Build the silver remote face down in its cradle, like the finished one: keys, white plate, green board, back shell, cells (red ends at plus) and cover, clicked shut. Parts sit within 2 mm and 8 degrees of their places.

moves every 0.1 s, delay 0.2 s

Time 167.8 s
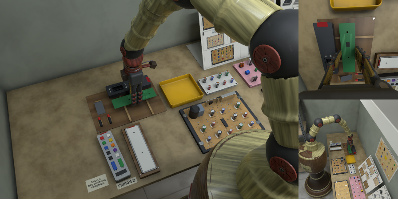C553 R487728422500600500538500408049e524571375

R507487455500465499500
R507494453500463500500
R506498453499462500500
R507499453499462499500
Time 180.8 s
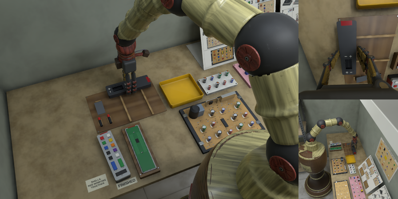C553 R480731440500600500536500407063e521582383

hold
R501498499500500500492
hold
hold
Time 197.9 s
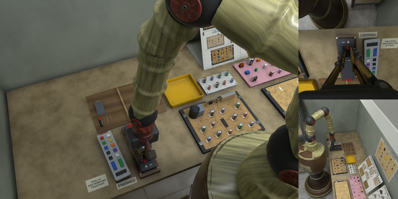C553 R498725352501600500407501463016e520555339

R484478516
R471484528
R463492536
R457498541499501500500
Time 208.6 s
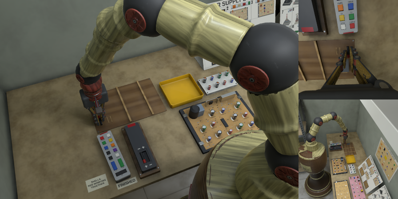C553 R453730395500600500407500462010e503576359

R535471469
R544483462
R548493459
R549499457
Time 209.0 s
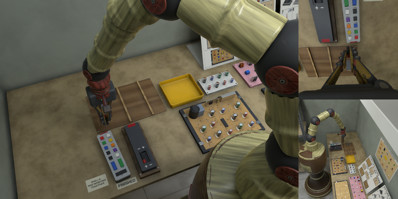C553 R464717386499600500407500462010e511562353

R548499458
R547499460
R544499463
R538502468
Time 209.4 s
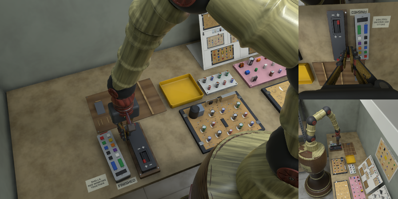C553 R484717368499600500407500462010e520553345

R531505473
R521511482
R512515490
R506515496
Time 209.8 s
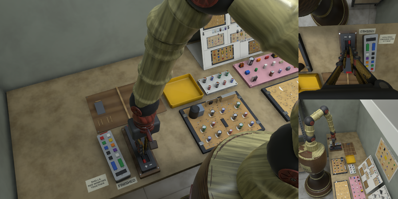C553 R499718355500600500407500462010e525549339

R502510499
hold
R502500499
hold
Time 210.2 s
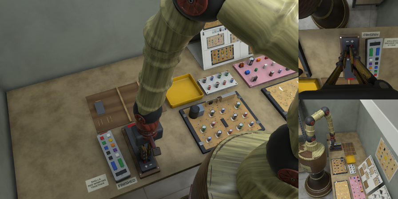C553 R501724354500600500408500462010e522553341

hold
hold
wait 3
R500501500500501500500
R500503500
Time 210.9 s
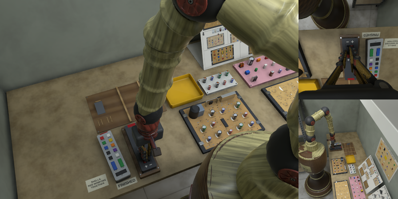C553 R501724354500600500407500462010e522553341

hold
hold
hold
hold
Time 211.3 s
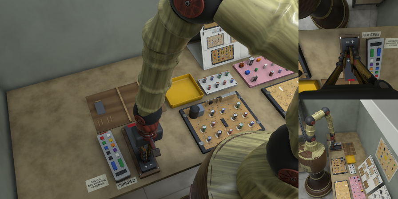C553 R501726354500600500407500463010e521554341

hold
hold
hold
R501499500500500500506
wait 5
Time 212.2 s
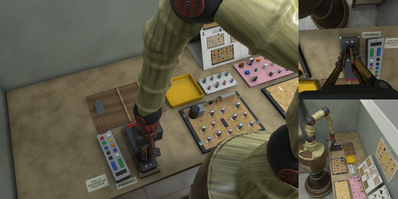C553 R501726354500600500407500463015e521554341

hold
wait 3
R501492500500500500531
R500485501
R493478508
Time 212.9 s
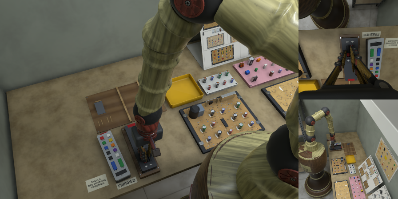C553 R501725354501600500407500463016e521554341

R486477516
R474484530
R466493539500500500500
R461498545501500501500
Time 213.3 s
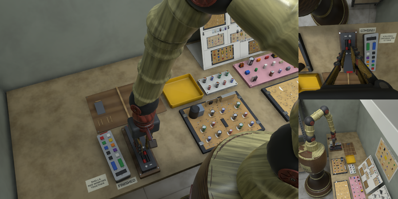C553 R498718357500600500407500463020e525549340

R460498547503500501500
R461498546505500502500
R460497546506500503500
R460497546507500504500
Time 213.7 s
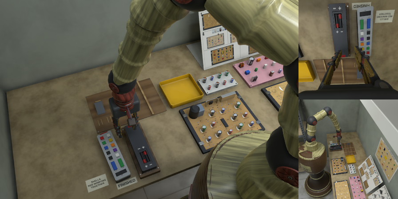C553 R480717378500600502407500463047e520553347

R461498545507500504500
R463500542507500504500
R466503538507500504500
R474511529507500504500
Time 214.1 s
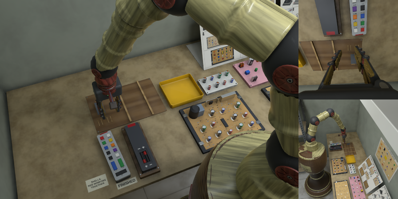C553 R463717398496599510407499463047e514560354

R482518521507500504500
R490521511506500504500
R495519505
R499515500
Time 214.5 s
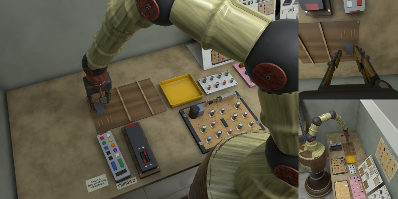C553 R453723410491598518407499463047e509569359

R500509499501500501500
hold
hold
R501498498
